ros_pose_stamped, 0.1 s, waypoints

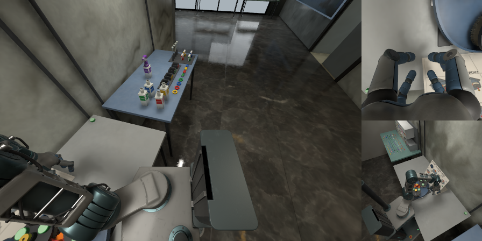R 504 -70 140, 0 1 -100, 92 38 0, 50, tips 0 -35 158, 34 0 158, 0 34 157, -35 0 157. Base. Head -90 52. Camera -60 88 744, 0 -62 -79, -100 0 0
pose: {position: {x: 0.5040, y: -0.0703, z: 0.1401}, orientation: {x: -0.555, y: -0.832, z: -0.001, w: 0.003}}
gripper: {position: 0.0500}
thumb: {thumb_x: 0.0000, thumb_y: -0.0346, thumb_z: 0.1577}
index: {index_x: 0.0342, index_y: 0.0000, index_z: 0.1578}
middle: {middle_x: 0.0000, middle_y: 0.0344, middle_z: 0.1574}
ring: {ring_x: -0.0345, ring_y: 0.0000, ring_z: 0.1575}
base: {forward: 0.0000, left: 0.0000, turn_left: 0.000}
head: {pan: -1.569, tilt: 0.906}

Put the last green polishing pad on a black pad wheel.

pose: {position: {x: 0.5217, y: -0.1451, z: 0.1287}, orientation: {x: -0.551, y: -0.834, z: 0.000, w: 0.001}}
gripper: {position: 0.0502}
thumb: {thumb_x: 0.0000, thumb_y: -0.0348, thumb_z: 0.1578}
index: {index_x: 0.0344, index_y: 0.0000, index_z: 0.1577}
middle: {middle_x: 0.0000, middle_y: 0.0345, middle_z: 0.1573}
ring: {ring_x: -0.0345, ring_y: 0.0000, ring_z: 0.1579}
base: {forward: 0.0000, left: 0.0000, turn_left: -0.001}
head: {pan: -1.567, tilt: 0.906}
